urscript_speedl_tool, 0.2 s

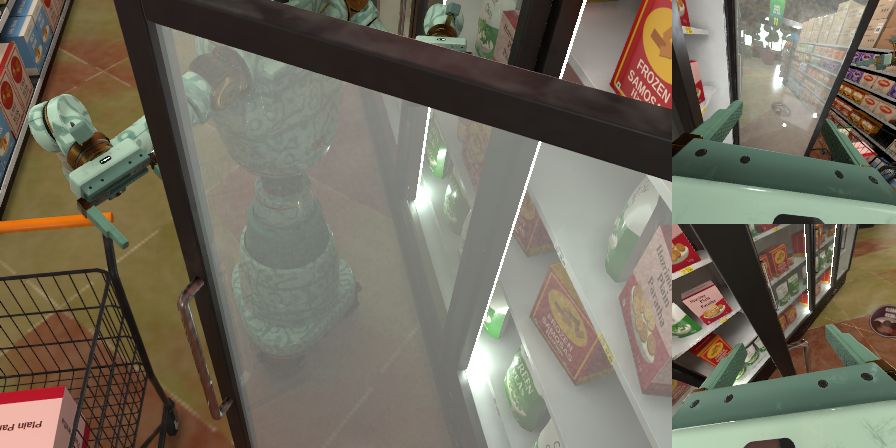R -270 673 641, 72 38 -58, -63 0 -78, 110. L 217 743 1112, -18 7 -98, -98 5 18, 110. Camera 2081, 0 73 68, 100 -1 0

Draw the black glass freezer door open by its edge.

speedl(in_tool([-0.036, 0.000, -0.134, 0.00, 0.00, 0.00]), a=5) # right
rq_move(0) # right
speedl(in_tool([0.000, 0.000, 0.000, 0.00, 0.00, 0.00]), a=5) # left
rq_move(0) # left
